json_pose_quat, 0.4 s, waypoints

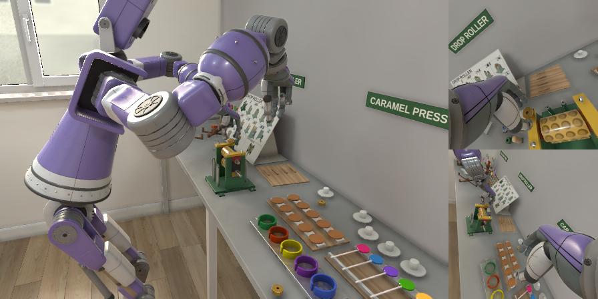R 422 -349 394, 1 -1 -100, 76 64 0, 37, tips 15 21 124, 23 73 125, 6 73 125, -10 40 66. L 493 114 189, 0 -1 -100, -97 -26 0, 34, tips 15 -23 124, 23 -71 126, 6 -71 126, -10 -40 66. Base. Camera 29 -1044 592, 33 88 -35, 94 -35 1
{"right": {"position": [0.422, -0.349, 0.394], "rotation": [0.004, 0.422, 0.907, -0.001], "gripper": 0.037, "thumb": [0.015, 0.021, 0.124], "index": [0.023, 0.073, 0.125], "middle": [0.006, 0.073, 0.125], "ring": [-0.010, 0.040, 0.066]}, "left": {"position": [0.493, 0.114, 0.189], "rotation": [0.003, 0.792, -0.610, 0.003], "gripper": 0.034, "thumb": [0.015, -0.023, 0.124], "index": [0.023, -0.071, 0.126], "middle": [0.006, -0.071, 0.126], "ring": [-0.010, -0.040, 0.066]}, "base": [0.000, 0.000, 0.000]}

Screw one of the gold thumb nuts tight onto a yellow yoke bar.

{"right": {"middle": [0.006, 0.074, 0.125]}, "left": {"position": [0.493, 0.113, 0.180], "rotation": [0.000, 0.984, -0.180, -0.002], "gripper": 0.033, "index": [0.024, -0.071, 0.126], "ring": [-0.010, -0.040, 0.065]}}
